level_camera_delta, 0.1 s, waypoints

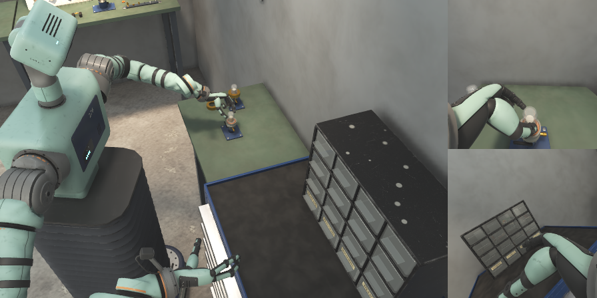R -43 765 430, 46 20 87, 89 -3 -46, 81, tips 13 -10 103, 18 89 104, 3 90 105. L -13 971 1152, 48 73 -48, -72 1 -69, 19, tips 13 -17 104, 13 -61 106, 6 -37 56. Base. Camera 1069, -3 71 70, 100 4 0

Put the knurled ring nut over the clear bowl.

R500500500 L493488511500500500519t500515500i500485500m500500505 B500500500
